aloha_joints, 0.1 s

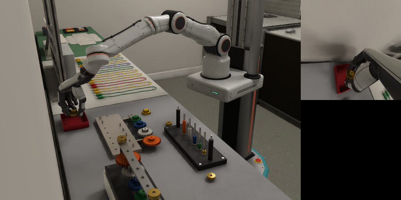R joints 0 57 49 -56 67 55, 874 -106 865, 0 0 -100, 53 -85 0, 35, tips 21 38 176, 29 93 178, 6 95 178, -17 88 173, -39 91 155. Torso joints 459. Base. Camera 1369 1073 1452, -56 -72 -40, -78 63 -3
[0.007, 0.999, 0.862, -0.970, 1.178, 0.968, 0.25, 0.021, 0.038, 0.176, 0.029, 0.093, 0.178, 0.006, 0.095, 0.178, -0.017, 0.088, 0.173, -0.039, 0.091, 0.155, 0.459, 0.000, 0.000, 0.000]

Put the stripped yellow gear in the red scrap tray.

[0.008, 1.006, 0.884, -0.971, 1.149, 0.995, 0.14, 0.021, 0.045, 0.175, 0.029, 0.088, 0.177, 0.005, 0.093, 0.177, -0.017, 0.088, 0.173, -0.039, 0.091, 0.155, 0.459, 0.000, 0.000, 0.000]
